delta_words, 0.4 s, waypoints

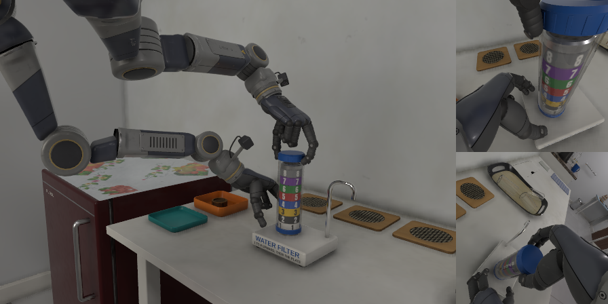R 147 172 826, 1 100 0, 75 -1 -66, 56, tips 15 10 124, 24 80 125, 6 82 125, -10 43 56, -22 42 51. L 115 328 855, 36 84 -40, -73 -1 -68, 73, tips 15 -3 124, 24 -90 126, 6 -91 125, -10 -40 66, -22 -39 60. Base. Camera 388, 0 19 98, 100 -1 0

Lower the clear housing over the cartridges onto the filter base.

R left 1 down 1 ccw 29 tipleft 1 open 9t500496500i500506500m500504500r500499504l500499503 L left 1 up 1 near 1 tipaway 0 close 1t500501500i500500500m500500500r500500499l501500499 B499500500
